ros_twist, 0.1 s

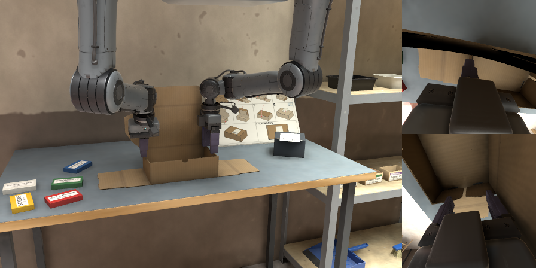R 395 -110 84, 0 0 -100, 100 -1 0, 78. L 409 125 80, 28 0 -96, 0 -100 0, 0. Base. Camera -779 305 467, 92 -30 -26, -31 -95 0

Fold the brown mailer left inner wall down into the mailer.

right_twist: {linear: {x: -0.002, y: 0.003, z: 0.001}, angular: {x: 0.00, y: 0.00, z: 0.00}}
right_gripper: {position: 0.080}
left_twist: {linear: {x: -0.022, y: 0.073, z: 0.061}, angular: {x: -0.02, y: -0.01, z: -0.01}}
left_gripper: {position: 0.000}
cmd_vel: {linear: {x: 0.000, y: 0.000}, angular: {z: 0.00}}
